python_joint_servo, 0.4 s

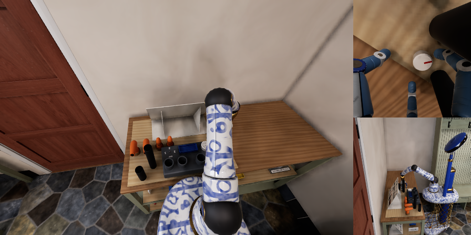R joints 10 55 -32 89 35 51 -62, 498 -255 35, -5 4 -100, 99 13 -4, 88, tips 0 -52 147, 45 26 147, -45 26 147. Torso joints 535. Base. Camera 19 138 779, 68 -11 -73, -16 -99 0
arm.servo_j([0.166, 0.954, -0.553, 1.548, 0.609, 0.885, -1.080])
arm.gripper.move(0.088)
arm.move_thumb(0.000, -0.052, 0.147)
arm.move_index(0.045, 0.026, 0.147)
arm.move_middle(-0.045, 0.026, 0.147)
torso.move(0.535)
base.move(0.000, 0.000, 0.000)

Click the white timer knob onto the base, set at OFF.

arm.gripper.move(0.053)
arm.move_thumb(0.000, -0.032, 0.147)
arm.move_index(0.029, 0.017, 0.147)
arm.move_middle(-0.029, 0.016, 0.147)
